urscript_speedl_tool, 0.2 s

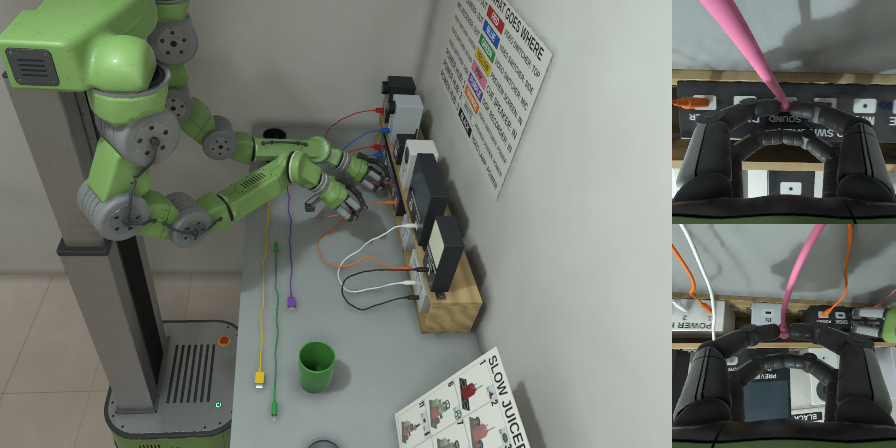R 150 942 1093, 74 64 19, -25 0 97, 6, tips 18 -11 130, 18 12 130, -18 6 129, -18 -5 129. L 255 1017 1330, 91 40 7, -7 0 100, 6, tips 18 12 130, 18 -11 130, -18 -6 129, -18 5 128. Base. Camera 1070, 6 68 73, 100 -9 0

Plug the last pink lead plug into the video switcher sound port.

speedl(in_tool([0.000, 0.000, 0.000, 0.00, 0.00, 0.00]), a=5) # right
rq_move(255) # right
set_thumb([0.000, 0.000, 0.000]) # right
set_index([0.000, 0.000, 0.000]) # right
set_middle([0.000, 0.000, 0.000]) # right
set_ring([0.000, 0.000, 0.000]) # right
speedl(in_tool([-0.001, 0.001, 0.013, 0.00, 0.00, 0.00]), a=5) # left
rq_move(255) # left
set_thumb([0.000, 0.000, 0.000]) # left
set_index([0.000, 0.000, 0.000]) # left
set_middle([0.000, 0.000, 0.000]) # left
set_ring([0.000, 0.000, 0.000]) # left
set_base([0.000, 0.000, 0.00])
